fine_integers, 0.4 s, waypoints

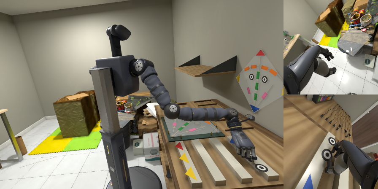R 110 -787 875, -3 -4 -100, -75 -66 5, 19, tips 17 23 107, 17 70 108, 6 44 74, -10 40 66, -21 39 59. L 400 439 1064, 0 0 -100, 0 -100 0, 33, tips 15 -23 125, 24 -71 126, 6 -71 125, -10 -40 66, -21 -39 59. Base. Camera -640 -823 1427, 71 65 -27, 65 -76 -11
10963,-78712,87470,28191,-12785,-256,1921,1711,2259,10662,1693,6999,10779,630,4360,7428,-972,4019,6597,-2133,3856,5943,39995,43921,106394,-31403,-39,-25,3257,1454,-2297,12457,2385,-7053,12570,645,-7056,12532,-968,-4010,6636,-2103,-3938,5919,0,0,0

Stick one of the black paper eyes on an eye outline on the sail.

10965,-78720,87652,28191,-12787,-258,1729,1611,2259,10562,1693,6700,10679,630,4360,7128,-972,4019,6297,-2039,3880,5604,39996,43911,106395,-31404,-38,-23,3263,1466,-2305,12459,2387,-7047,12572,645,-7022,12536,-977,-4002,6610,-2080,-3933,5918,2,0,3
